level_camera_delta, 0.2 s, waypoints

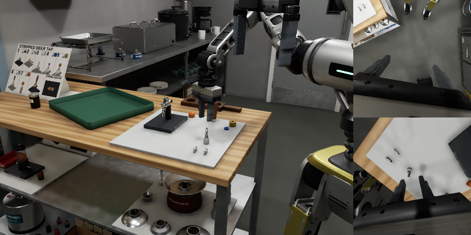R 107 434 1102, 0 100 1, -58 -1 82, 36. L 151 106 583, 0 100 0, 47 0 -88, 110. Base. Camera 1406, 0 37 93, 100 0 0

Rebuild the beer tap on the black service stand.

R505513491499502500500 L500500500 B500500500
